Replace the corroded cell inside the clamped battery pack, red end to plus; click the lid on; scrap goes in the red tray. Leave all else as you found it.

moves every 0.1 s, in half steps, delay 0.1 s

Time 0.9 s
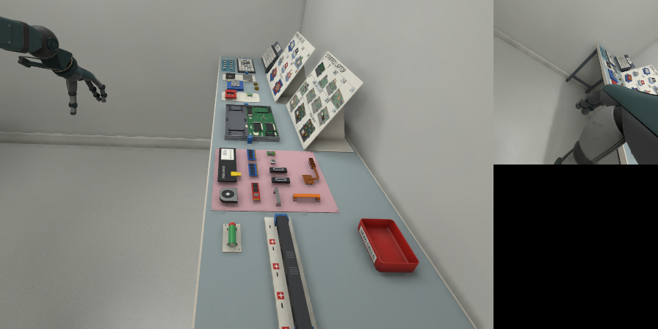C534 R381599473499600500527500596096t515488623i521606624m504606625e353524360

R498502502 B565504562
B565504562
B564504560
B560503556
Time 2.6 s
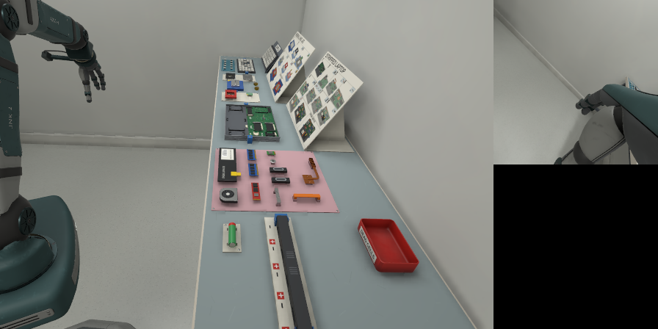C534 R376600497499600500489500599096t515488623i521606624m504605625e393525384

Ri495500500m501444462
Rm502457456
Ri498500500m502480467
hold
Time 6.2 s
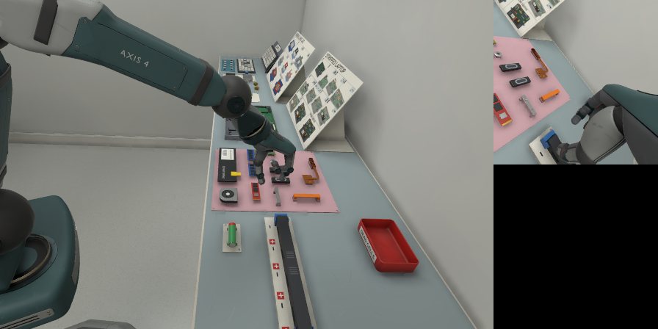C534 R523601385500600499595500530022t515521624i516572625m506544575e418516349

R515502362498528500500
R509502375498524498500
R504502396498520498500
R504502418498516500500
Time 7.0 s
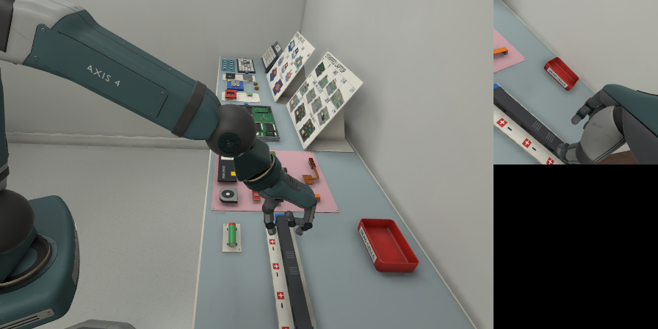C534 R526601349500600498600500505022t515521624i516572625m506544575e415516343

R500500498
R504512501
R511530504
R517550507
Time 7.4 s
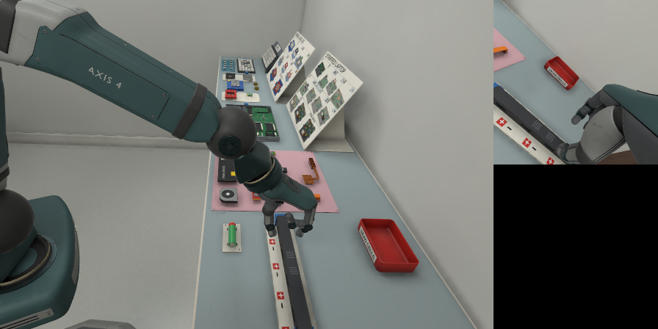C534 R527603349500600498600500504022t515521624i516572625m506544575e416516343

R522566511502500500500
R522572513
R520570511
R515560508
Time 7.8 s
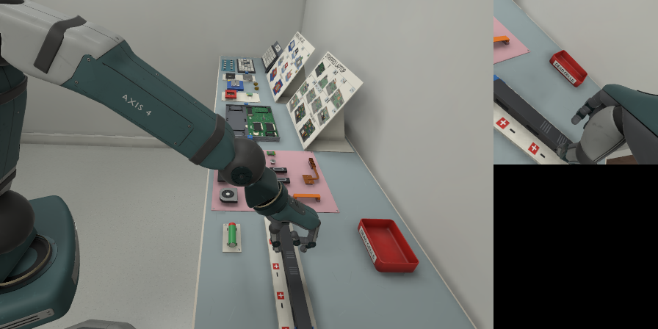C534 R531617351500600499600500505022t515521624i516572625m506544575e426518343

R511550504500500500500
R505542503
R500532502
R500520500
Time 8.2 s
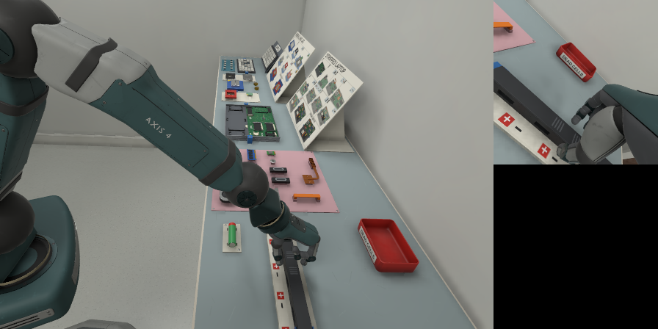C534 R533627352500600500600500505022t515521624i516572625m506544575e434522344

hold
hold
hold
Rt500505500i499496500
hold
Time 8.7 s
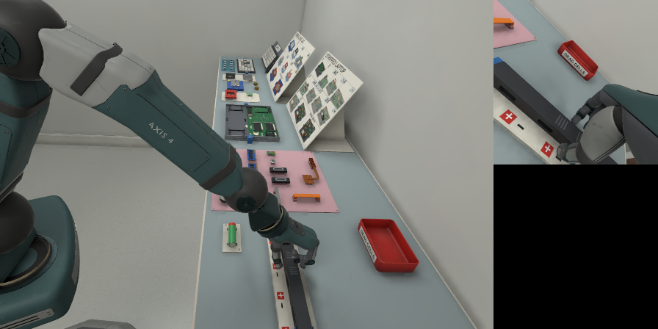C534 R533630352500600500600500505022t515521624i516572625m506544575e435522344

Rt500505500i500496500
Rt500504500i500495500
Rt500504500
Rt500504500i500496500
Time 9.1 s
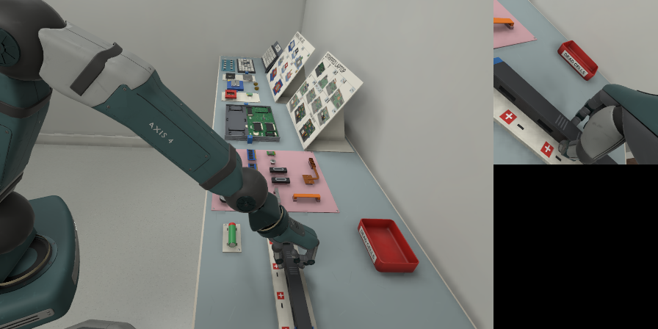C534 R533630352500600500600500505014t515526624i515568625m506544574e435522344

Rt500501500i500495500
Rt500507498i501492498m500500499
Rt502523492i504478492m500500497
Rt504536484i506466483
Rt505538482i507464481m500500497
Ri506464481m500500497
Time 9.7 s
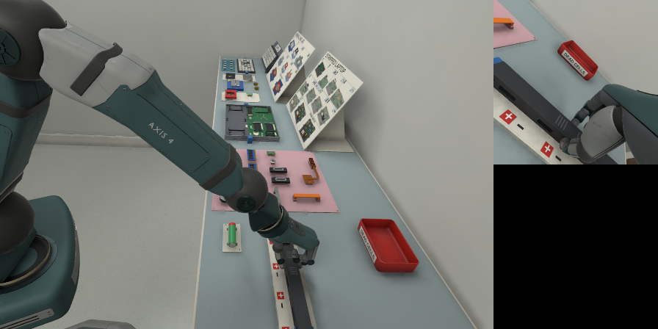C534 R533630352500600500600500505008t515530624i517564625m506544572e435522344

Rm500500497
R500498502t505537482m500500497
R500496502m500500497
R500492502
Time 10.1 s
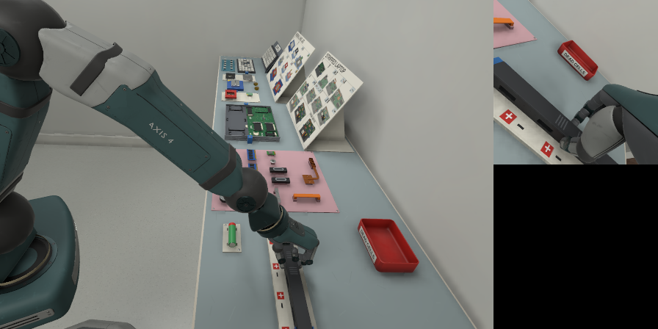C534 R533630352500600500600500505008t515530624i516563625m506544568e435522344

R500486500m500500497
R500480500
R500470502m500500497
R504468501
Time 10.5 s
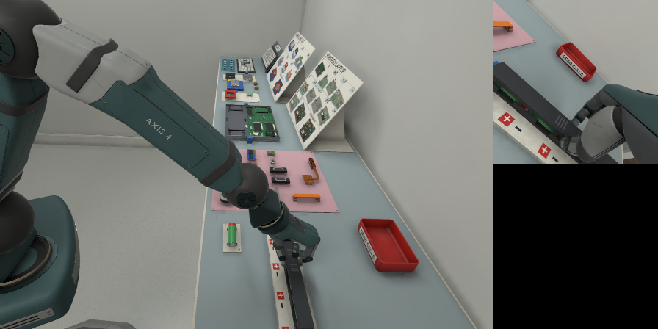C534 R533627352500600500600500505008t515531624i516564625m506544565e434522344

R514466500
R541474502m500501499
R568488506
R586502507
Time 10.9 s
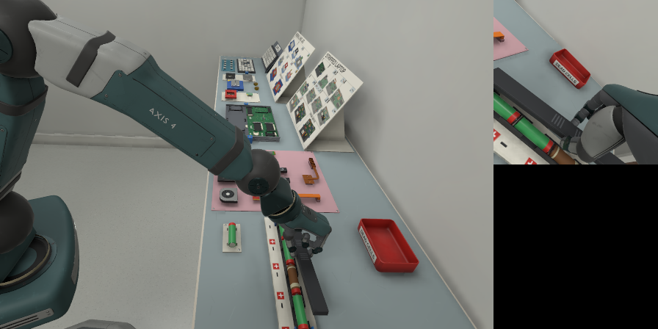C534 R539620353500600500600500505008t515531624i516564625m506544563e434522344

R586510505
R569526503
R549542504
R527548502
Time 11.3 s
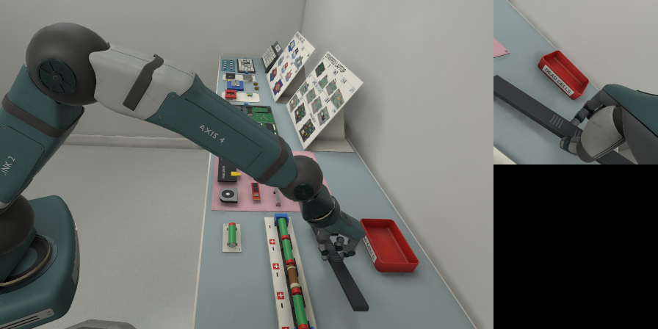C534 R556624353499600500600501505009t515531624i516564625m506545563e448530345

R508546501
R500536500
R500528500
hold
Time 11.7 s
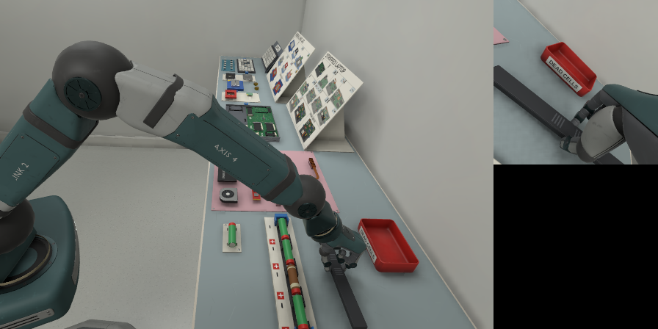C534 R558633354500600500600500505009t516530624i516563625m506545563e454535345

R500504500
hold
hold
R500500498500500500500t503527489i504473488
Rt501508498i501492498
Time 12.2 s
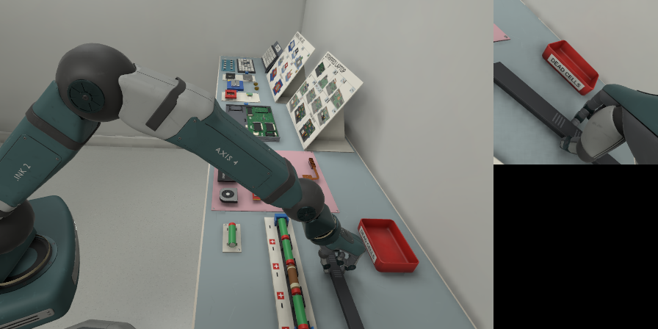C534 R558635354500600500600500505009t516530624i516564625m506545563e455535345

Rt500499500i499501500
Rt500497500i498503500
Rt500494500i499505500m500500501
Rt500493500i499506500m500499505
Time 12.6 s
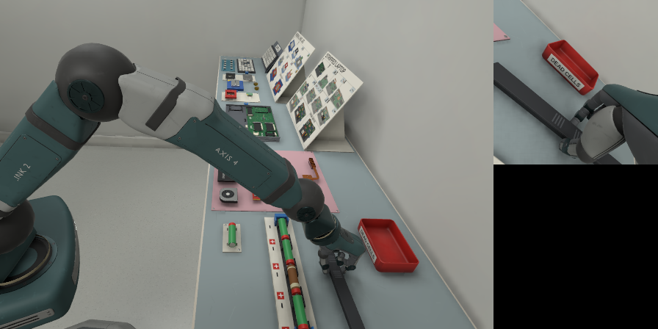C534 R558635354500600500600500505013t515528624i516567625m506545563e455535345

Rt500495500m500500506
Rt500498500i499501500m500500506
R500494500m500500506
R500476500t500501500m500499505
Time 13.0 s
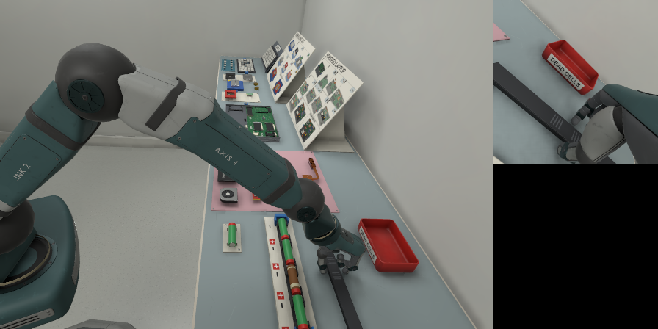C534 R558635354500600500600500505020t515522624i515571625m506544569e455535345

R496454499
R478440491
R457440482498500500500m500500501
R433462472496500499500
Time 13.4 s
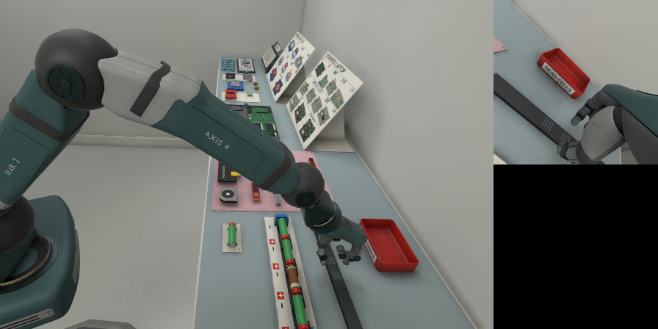C534 R556626353500600500600500505019t515523624i515570625m506543573e450531345

R416488467
R416504467496500501500
R431512470496500503500
R456528480496500503500
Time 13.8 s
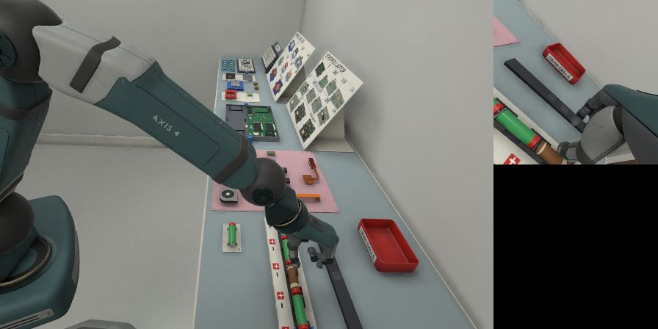C534 R538622346501600497600499505019t515523624i515570625m507543574e436523343

R478540491
R493540497
R498530498
R500516498
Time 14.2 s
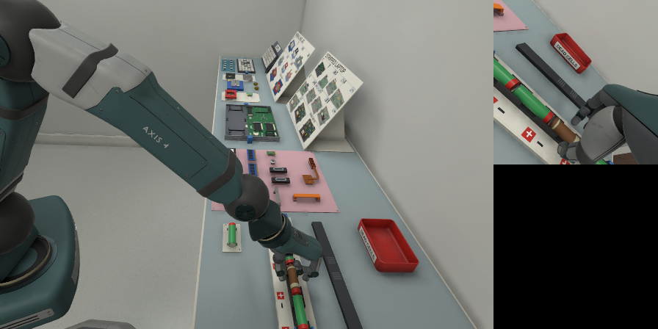C534 R534630344500600495600500505019t515523624i515570625m507543574e435522342

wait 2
Ri500499500
Rt500504500i500495500
hold
Ri500495500
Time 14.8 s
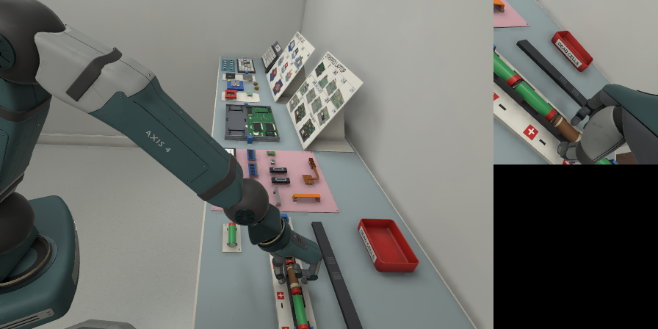C534 R533631344500600495600500505017t515524624i515569625m507543574e436523342

Rt500503500i500495500
Rt499503500i500495500
Ri500494500
Rt500503500i501494500
